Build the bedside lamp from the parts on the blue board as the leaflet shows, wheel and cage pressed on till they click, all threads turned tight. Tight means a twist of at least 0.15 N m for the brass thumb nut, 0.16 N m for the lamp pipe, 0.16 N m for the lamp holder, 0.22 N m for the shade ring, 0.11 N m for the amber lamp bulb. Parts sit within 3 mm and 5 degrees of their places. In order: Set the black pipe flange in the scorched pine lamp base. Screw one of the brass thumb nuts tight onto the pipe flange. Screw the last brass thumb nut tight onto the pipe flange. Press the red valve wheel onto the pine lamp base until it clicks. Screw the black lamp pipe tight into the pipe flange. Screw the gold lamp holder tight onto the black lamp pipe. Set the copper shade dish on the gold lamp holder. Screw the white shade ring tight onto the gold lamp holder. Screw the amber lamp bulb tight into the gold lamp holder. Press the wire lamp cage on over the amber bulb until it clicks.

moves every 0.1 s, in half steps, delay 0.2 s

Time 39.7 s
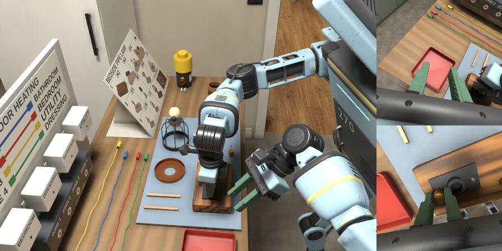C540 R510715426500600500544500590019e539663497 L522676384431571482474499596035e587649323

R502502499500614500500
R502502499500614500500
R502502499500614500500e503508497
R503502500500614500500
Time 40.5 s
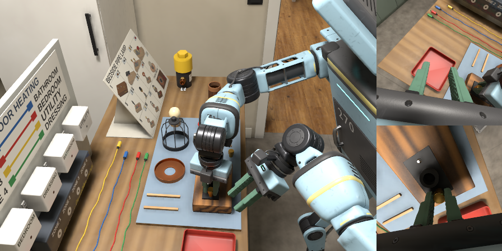C540 R510715426500600500582500442019e540668496 L522676384431571482474499596035e587649323

R503502500500554500500
R503502500500540500500
R503502500502538499500
R503502500502538499500
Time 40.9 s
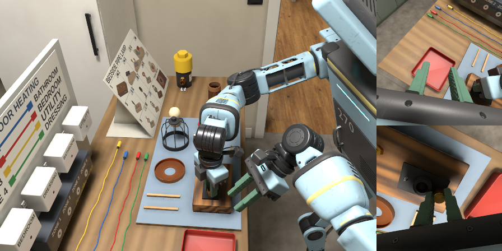C540 R510715426500600500545500411019e540669496 L522676384431571482474499596035e587649323

R503502500500542500500
R503502500500568500500
R503502500502598499500e503510495
R503502500502612499500
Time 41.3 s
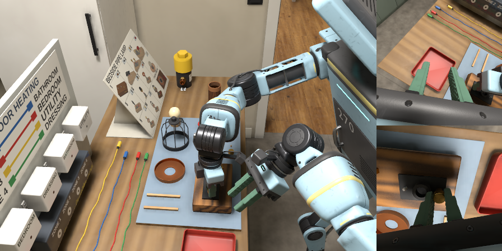C540 R510715426500600500508500400019e541671496 L522676384431571482474499596035e587649323

R504502499502614499500
R504502499502614499500
R504502499502614499500e508516493
R504502499502614499500
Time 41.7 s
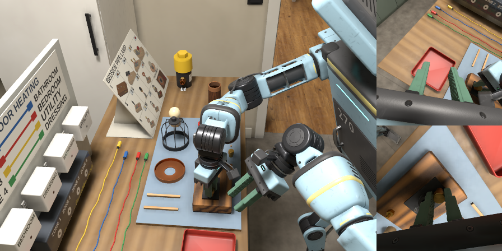C540 R510715426500600500429500429019e542674494 L522676384431571482474499596035e587649323

R504504499502606499500
R504502499500566500500
hold
hold
